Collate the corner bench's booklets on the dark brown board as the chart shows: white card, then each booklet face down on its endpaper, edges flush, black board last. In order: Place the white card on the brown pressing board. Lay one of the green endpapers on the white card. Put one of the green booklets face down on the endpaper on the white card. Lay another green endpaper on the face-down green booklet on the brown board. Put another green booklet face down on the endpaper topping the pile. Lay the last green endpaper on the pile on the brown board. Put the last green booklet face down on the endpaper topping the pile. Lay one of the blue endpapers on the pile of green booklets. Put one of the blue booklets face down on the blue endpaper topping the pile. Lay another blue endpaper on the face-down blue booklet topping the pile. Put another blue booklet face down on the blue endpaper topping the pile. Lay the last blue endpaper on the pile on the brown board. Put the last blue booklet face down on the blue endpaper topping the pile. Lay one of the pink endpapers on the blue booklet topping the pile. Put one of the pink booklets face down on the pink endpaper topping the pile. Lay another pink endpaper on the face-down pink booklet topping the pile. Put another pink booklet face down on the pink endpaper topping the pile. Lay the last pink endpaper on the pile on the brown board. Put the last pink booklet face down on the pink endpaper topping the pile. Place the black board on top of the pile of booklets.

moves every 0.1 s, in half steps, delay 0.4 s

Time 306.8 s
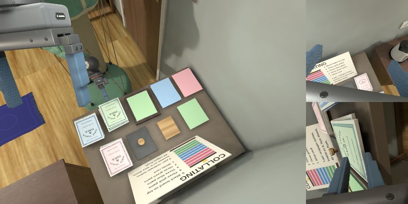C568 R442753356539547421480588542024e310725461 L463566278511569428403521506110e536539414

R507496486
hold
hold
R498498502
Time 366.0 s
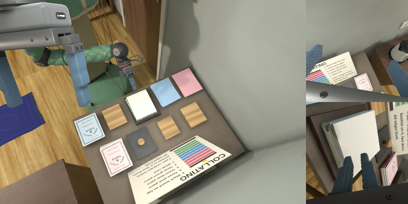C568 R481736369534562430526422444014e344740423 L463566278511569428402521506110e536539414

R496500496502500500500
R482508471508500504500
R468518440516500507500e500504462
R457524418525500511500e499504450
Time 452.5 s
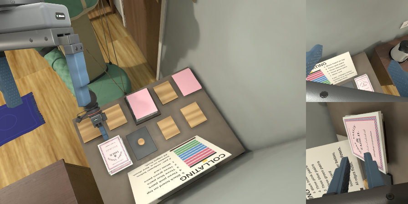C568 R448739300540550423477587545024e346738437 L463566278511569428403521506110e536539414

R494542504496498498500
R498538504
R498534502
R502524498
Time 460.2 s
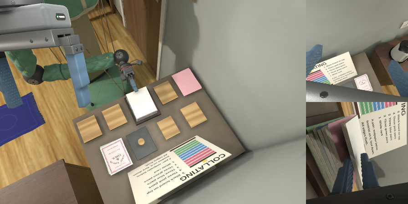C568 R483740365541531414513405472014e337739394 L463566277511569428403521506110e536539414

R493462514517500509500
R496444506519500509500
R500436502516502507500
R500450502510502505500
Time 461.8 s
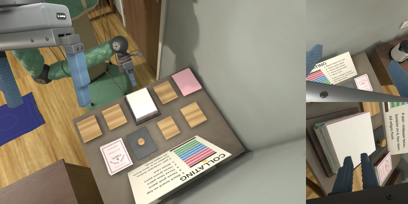C568 R481728369533564431527423442014e347739393 L463566278511569428402521506110e536539414

R549496511518494505540e560498490
R575494515528492506540e585502515
R589494519534490506540e598500524
R602494522538490506527e610496529
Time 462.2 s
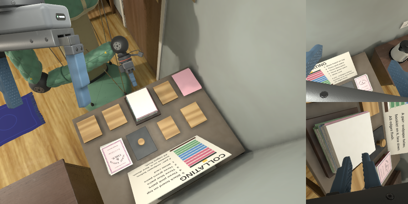C568 R483728369533565432528424441040e351736377 L463566277511569428403521506110e536539414

R608494523540490506500
R608494521540492506500
R601496520540494506500
R604504522542494505500e611472519
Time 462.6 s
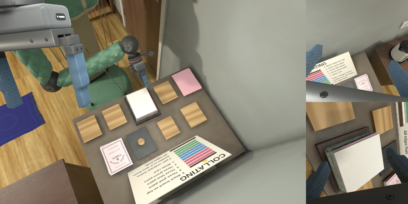C568 R498727372533579448534438429100e364736380 L463566278511569428403521506110e536539414

R606516522542494505500e604464492
R608532521542494503500e596458472
R611544519544496503500e590452460
R605554520542498503500e586450457
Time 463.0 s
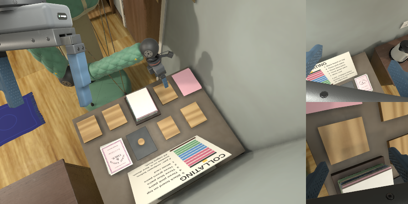C568 R523728377530593478541467415100e393732388 L463566278511569428402521506110e536539414

R601554518540498504500e582446459
R583550515534498502500e570450458
R561536512526500500500e556456466
R530522504514502501500e533472482
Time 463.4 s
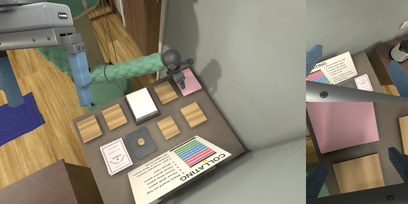C568 R547737381527596508545495411100e412723382 L463566278511569428402521506110e536539414

R508506502e518486493
R498498500500500498500
hold
hold
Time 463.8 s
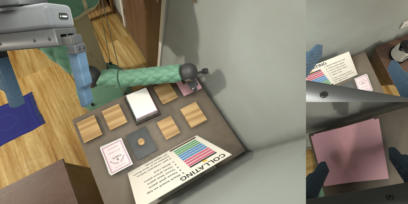C568 R561745384524593527545514412100e423715376 L464566278511569428402521506110e536538414

R498510498
R498522498500502500500
R496530498500504500500
R496534498
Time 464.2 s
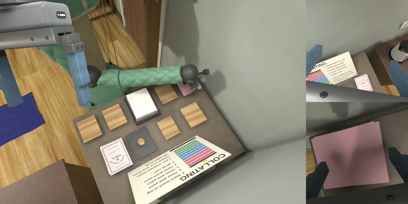C568 R561745384524593527545514412100e422715376 L463565278511569428403521506110e536538414

R496532500
R496526502
R494514506
R493504508
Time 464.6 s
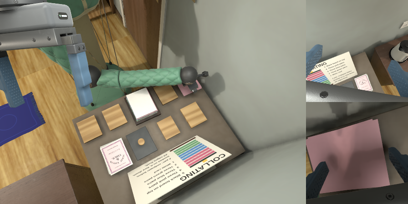C568 R561751383525593527544514411100e422716377 L463566278511569428402521506110e536539414

R495488508
R493480508
R489480517
R486488525
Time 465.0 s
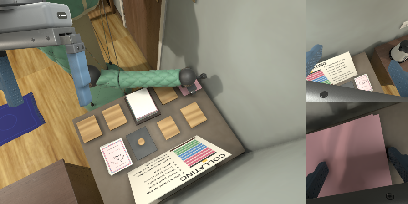C568 R561756384525593527544514411100e420717378 L463566278511569428402521506110e536539414

R491490517
R498486500
R502476494496500500500
R498468500492500498460
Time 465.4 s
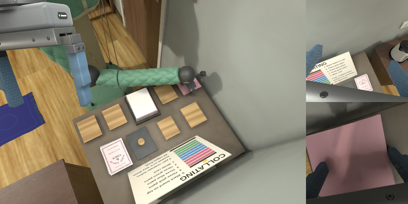C568 R559753387525593527544514411100e420718379 L463566278511569428402521506110e536539414

R489466519478500497460
R478470537462500494460
R473476548447500493460
R473480550439502492460
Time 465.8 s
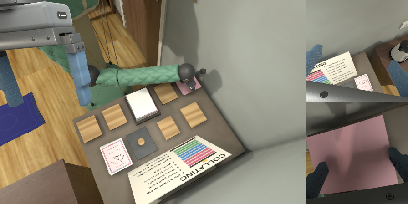C568 R559749388525594524544511411092e420718379 L463566278511569428402521506110e536539414

R477484548435506492500
R475486546431508490500
R477486544431510490500
R478488539437512490500
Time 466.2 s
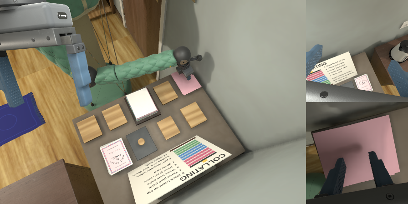C568 R555745395529596496543483412028e417719378 L463566278511569428402521506110e536538414

R482490533447512491500
R484490525457510493500e530482502
R489492513476506495500e525482490
Re514488493
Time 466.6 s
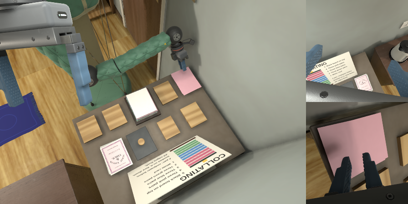C568 R550742406534577446534436431020e419718380 L463566278511569428402521506110e536539414

hold
R498496500500500500500
R498498502
R496514506
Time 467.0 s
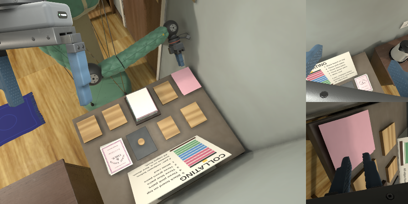C568 R548741409534563430528422444020e423716380 L463565278511569428402521506110e536539414

R493534510498500498500
R493548510
R495550508e504500502
R496546504e508494496
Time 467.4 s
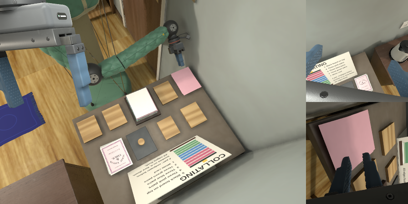C568 R548742409534563430528422444020e423716380 L463566278511569428402521506110e536539414

R498536496e506496498
R501524490500500500500e504498500
R505510484e506496496
R505492486
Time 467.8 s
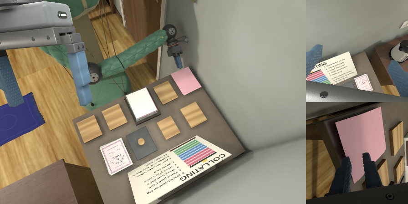C568 R547753411535561429527421445020e422717381 L463565278511569428402521506110e536539414

R500484494
R498480500
R496480502
hold
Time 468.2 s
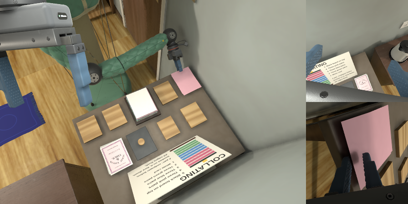C568 R549757408535561429527421445020e423717381 L463566278511569428402521506110e536539414

R498492500
R498494500500500500480
hold
hold
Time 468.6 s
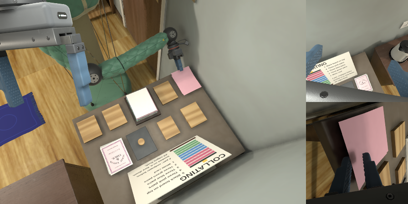C568 R548753408535562429527421445020e423716380 L463566278511569428402521506110e536539414

hold
hold
hold
hold
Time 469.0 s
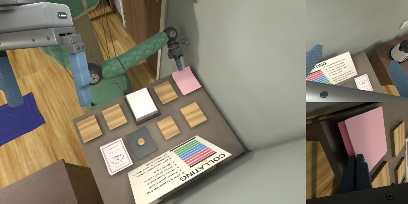C568 R548753408535562429527421445001e423716380 L463566278511569428402521506110e536539414

hold
hold
R496496500
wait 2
R500474494488500493500
R503450488475500487500
R507430484465500484500
R507424484463500482500e532470472
R507412484461500480500e534464466
R507404482461500480500e525474476
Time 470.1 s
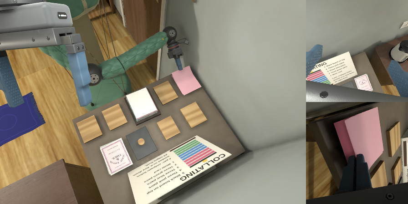C568 R549748407537554424524416452001e424715378 L463566278511569428402521506110e536539414

R505406484467500484500e506494498
R501416484475500487500e489512511
R487434483486502493500e473524512
R469454478e458532507
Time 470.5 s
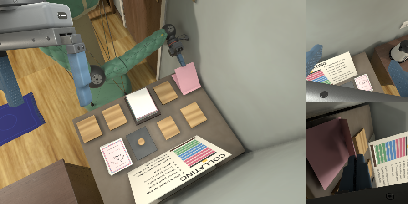C568 R551731404543527414512404476001e429709372 L463566278511569428402521506110e536539414

R444468469498500500500e428548506
R425472457e402560508
R405478448e388558501
R394480442e383550491
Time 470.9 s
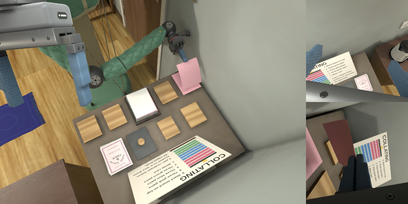C568 R549717400543514411506401487001e424714374 L463566278511569428402521506110e536539414

R390486441
R390492441
R388496437502502500500
R382500433506502502500e388506441
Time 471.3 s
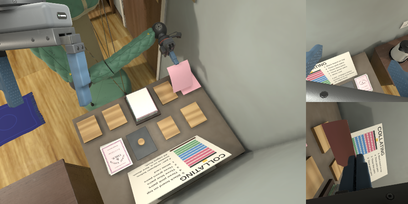C568 R531712390544515411507401487001e402725374 L463565278511569428402521506110e536539414

R374504432510502505500e380500437
R374504432512502507500e378494443
R386504439512502507500e387492453
R413502453510502505500e412490465
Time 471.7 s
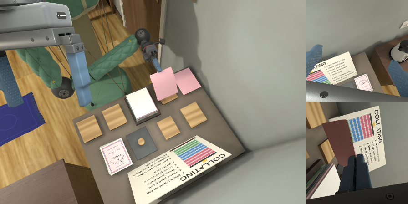C568 R508712377543517412507401485001e378729363 L463566278511569428402521506110e536539414

R454500475
hold
R500500502500500500500
R502498504
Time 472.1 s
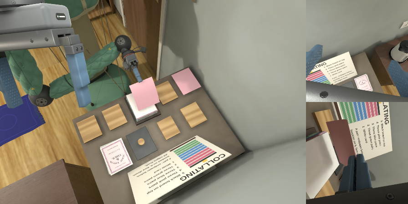C568 R487713365542526413511403477001e359728355 L463566278511569428403521506110e536539414

hold
hold
hold
hold
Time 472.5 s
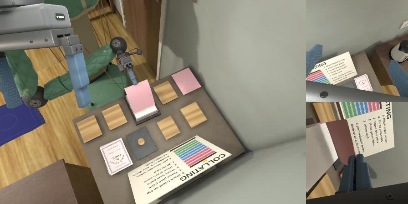C568 R484713363542528413512404475001e353727353 L463566278511569428402521506110e536539414

hold
hold
hold
R502522502508500504500
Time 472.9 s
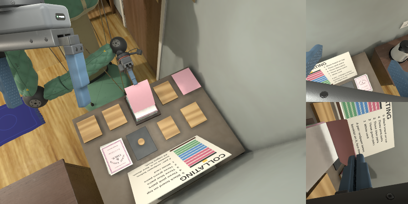C568 R484713363542528413512404475001e353727353 L463566278511569428403521506110e536539414

R502546502517500509500
R500562502525500513500
R500570502529500514500e493508518
R495572510535500516500e495510522
R491564519539500518500e498512526
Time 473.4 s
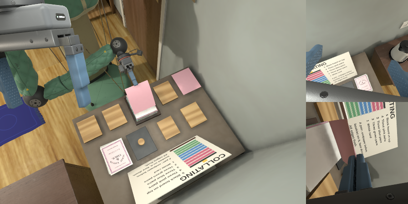C568 R484716362541532415514405471001e353727354 L463566277511569428403521506110e536539414

R491552521535500516500e500512526
R495536514527500512500e501506518
R496524508517500509500
R496516506512500505500
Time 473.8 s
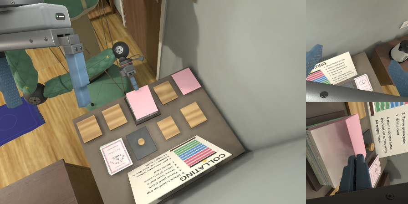C568 R484731363536554424523416451001e351730358 L463566278511569428403521506110e536539414

R498508504
hold
hold
hold
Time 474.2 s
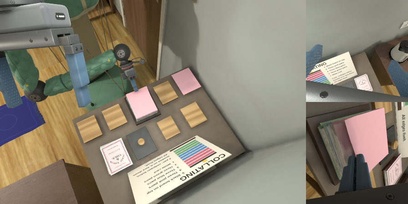C568 R483739366531570435530428437001e349731363 L463566278511569428403521506110e536539414

hold
hold
R502498504
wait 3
R500496502500500502514
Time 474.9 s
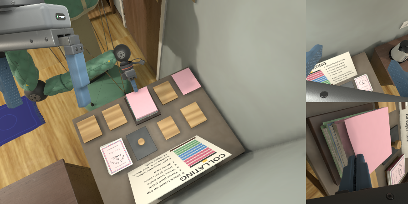C568 R483740366531570436530429437001e350732364 L463566278511569428403521506110e536539414

R500496502500500502513
hold
hold
R498498502
hold
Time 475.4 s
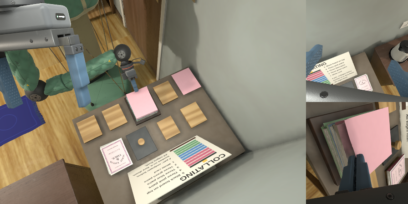C568 R483739366530571436531429436004e350732364 L463566278511569428403521506110e536539414

R496498506
R495498512
R493498516
R493496518
R495484514498500498500
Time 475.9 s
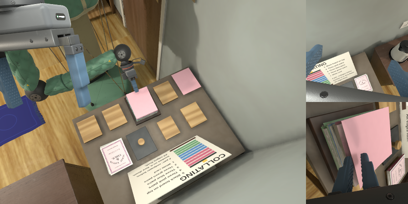C568 R483739366530571436531429436014e350732364 L463566278511569428403521506110e536539414

R498466506494500496500
R500450500492500496500
R502442498490500495500
R500452500490500495500
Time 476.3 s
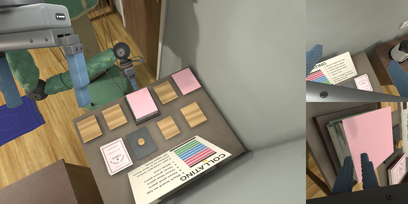C568 R481738369531570436530429437014e349732365 L463566278511569428403521506110e536539414

R500476502
hold
hold
hold
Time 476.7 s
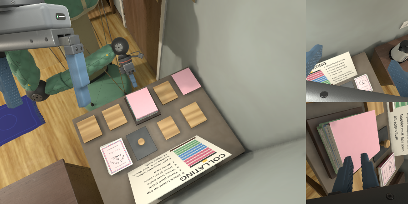C568 R482728369533565431528424442014e352732363 L463566277511569428403521506110e536539414

R491498479507516484522e486502503
R483496455514532465500
R476496439519542453500
R476496429523548445500
R473496422524554436500
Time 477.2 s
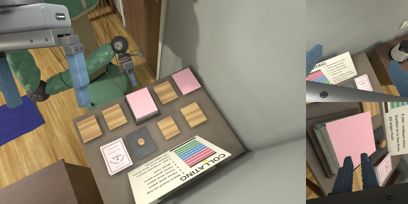C568 R482728368533564431526423441014e351732364 L463566278511569428403521506110e536539414

R471494418526558432500e457512557
R471494414528560428500e464514562
R471494412530560426500e474514570
R471496412530558426500e487514575
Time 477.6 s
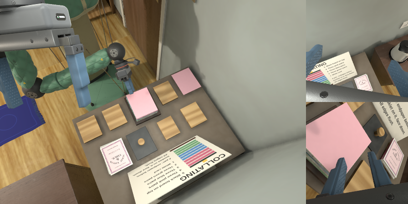C568 R478727356534563430486430430036e343734370 L463566278511569428403521506110e536539414

R471496416528556428500e499514576
R473502418528554430500e513512577
R471506414530556428500e527512582
R471514412531558424500e541510586
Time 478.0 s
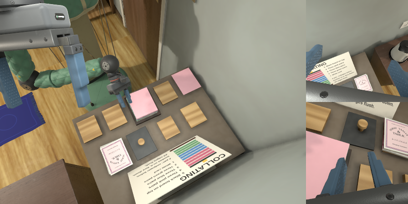C568 R472727338535561429430467437036e334737384 L463566277511569428403521506110e536539414

R470520408533560422500e557510587
R470526406535560420500e573506584
R470528410533558422500e583504571
R471530418530552426500
